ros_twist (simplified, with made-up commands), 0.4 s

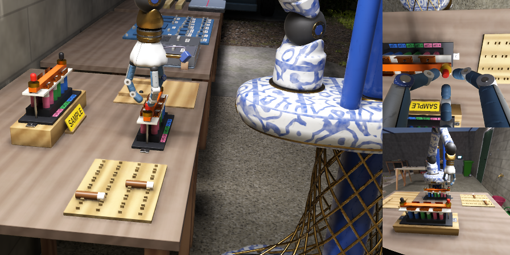R 455 223 136, 1 -4 -100, 51 86 -3, 26, tips 0 -22 146, 18 11 146, -18 10 146. Base. Camera 264 1389 557, 6 -92 -39, -99 -9 5

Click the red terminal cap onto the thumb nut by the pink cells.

twist: {linear: {x: 0.000, y: 0.000, z: 0.001}, angular: {x: 0.03, y: 0.00, z: 0.00}}
gripper: {position: 0.025}
thumb: {thumb_x: 0.000, thumb_y: 0.002, thumb_z: 0.000}
index: {index_x: -0.004, index_y: 0.000, index_z: 0.000}
middle: {middle_x: 0.000, middle_y: 0.000, middle_z: 0.000}
cmd_vel: {linear: {x: 0.000, y: 0.000}, angular: {z: 0.000}}
